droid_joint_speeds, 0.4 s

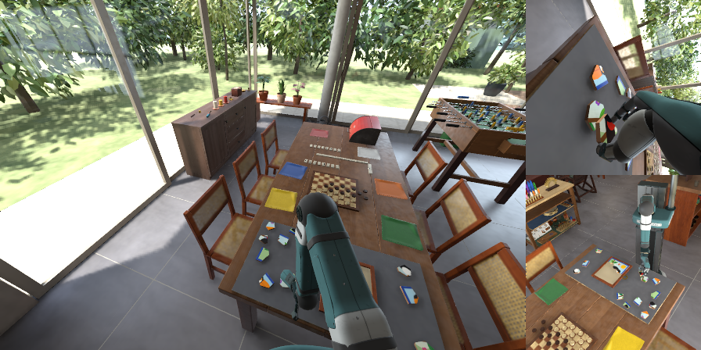R joints -15 64 132 -60 -46, 442 89 832, 35 -35 -87, 64 77 -5, 27, tips 15 18 124, 15 75 125, 6 45 62. Torso joints 778. Base. Camera 26 183 1744, 79 9 -61, 11 -99 0

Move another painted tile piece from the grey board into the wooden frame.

[0.55, -0.02, 0.09, 0.01, -0.03, 0.87, 0.000, 0.000, 0.000, 0.000, 0.000, 0.000, 0.000, 0.000, 0.000, 0.000, 0.000, 0.000, 0.000]
